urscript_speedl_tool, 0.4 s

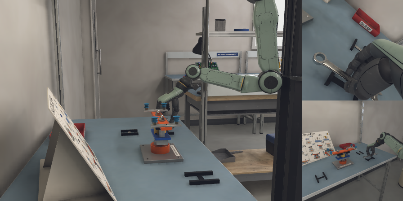R 75 333 1380, -2 100 0, -99 -2 -12, 12, tips 20 39 148, 30 71 150, 9 71 150, -14 52 67. Base. Camera 389, 0 17 99, 100 1 0

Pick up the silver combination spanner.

speedl(in_tool([0.062, -0.005, -0.163, 0.00, 0.01, -0.32]), a=5)
rq_move(255)
set_thumb([0.000, 0.000, 0.000])
set_index([0.000, 0.000, 0.000])
set_middle([0.000, 0.000, 0.000])
set_ring([0.000, 0.000, 0.000])
set_base([0.000, 0.000, 0.000])
